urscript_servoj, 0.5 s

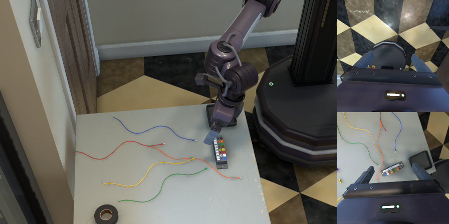R joints 81 35 -6 14 -68 -96 145, 599 -570 877, -10 -28 -96, -94 34 0, 110. L joints 6 -6 -40 107 -1 -115 42, 373 -40 730, 0 0 -100, 0 -100 0, 110. Torso joints 598. Camera 1499 -744 2027, -64 4 -77, 9 100 -3
servoj([1.4111, 0.6106, -0.1039, 0.2449, -1.1901, -1.6754, 2.5234]) # right
rq_move(0) # right
servoj([0.1083, -0.1058, -0.7054, 1.8594, -0.0255, -2.0083, 0.7354]) # left
rq_move(0) # left
set_torso([0.598])

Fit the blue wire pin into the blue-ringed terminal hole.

servoj([1.3255, 0.6468, -0.1577, 0.3188, -1.1951, -1.6188, 2.5190]) # right
rq_move(93) # right
servoj([0.1084, -0.1053, -0.7060, 1.8571, -0.0251, -2.0065, 0.7359]) # left
